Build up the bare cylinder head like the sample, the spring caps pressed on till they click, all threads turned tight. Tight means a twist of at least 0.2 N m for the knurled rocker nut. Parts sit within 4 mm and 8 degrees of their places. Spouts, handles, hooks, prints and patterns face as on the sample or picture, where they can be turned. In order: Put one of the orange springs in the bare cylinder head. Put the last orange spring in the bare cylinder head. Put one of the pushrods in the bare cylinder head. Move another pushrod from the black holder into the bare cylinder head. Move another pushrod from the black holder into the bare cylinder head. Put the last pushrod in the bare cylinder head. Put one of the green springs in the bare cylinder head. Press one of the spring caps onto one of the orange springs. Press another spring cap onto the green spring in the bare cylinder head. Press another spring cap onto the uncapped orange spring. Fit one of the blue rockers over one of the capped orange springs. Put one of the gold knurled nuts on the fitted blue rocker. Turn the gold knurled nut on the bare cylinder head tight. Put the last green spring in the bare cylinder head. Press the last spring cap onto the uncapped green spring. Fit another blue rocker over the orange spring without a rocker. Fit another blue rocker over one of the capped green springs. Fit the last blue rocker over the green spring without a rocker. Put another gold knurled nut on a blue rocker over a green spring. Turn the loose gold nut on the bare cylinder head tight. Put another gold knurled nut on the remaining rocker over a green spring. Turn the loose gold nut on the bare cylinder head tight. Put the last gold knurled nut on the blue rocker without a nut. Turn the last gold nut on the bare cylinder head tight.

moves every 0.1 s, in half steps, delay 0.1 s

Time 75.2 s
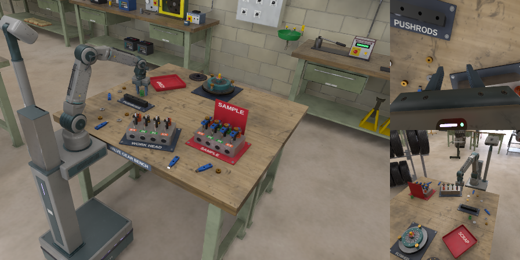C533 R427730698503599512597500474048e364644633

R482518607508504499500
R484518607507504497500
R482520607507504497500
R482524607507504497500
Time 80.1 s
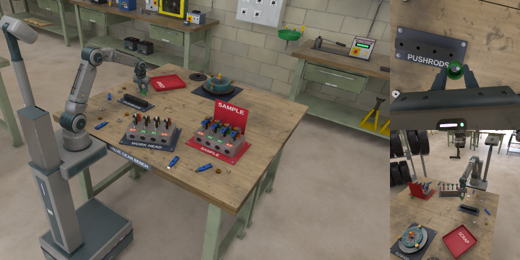C533 R427736717507597525596500474034e367647640

R525478394500496500500
R525478394500494500500
R525480394
R525484394498496500500
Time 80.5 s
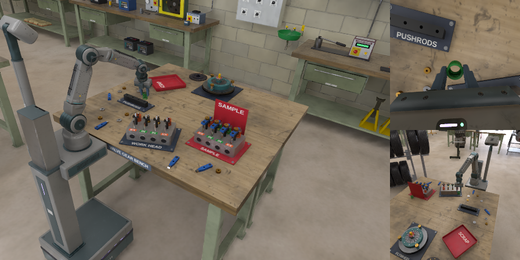C533 R432731696506597525597500477034e366643629

R525486394498494500500
R524486392500494500500
R527490393500496500500
R525494394500496500500
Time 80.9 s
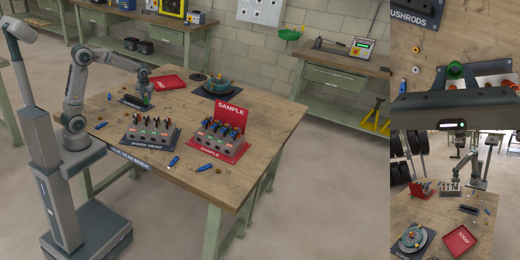C533 R437728673505597525598500481034e363639618

R521500406500496500500
R517506426500496500500
R511514451
R506520477498498500500
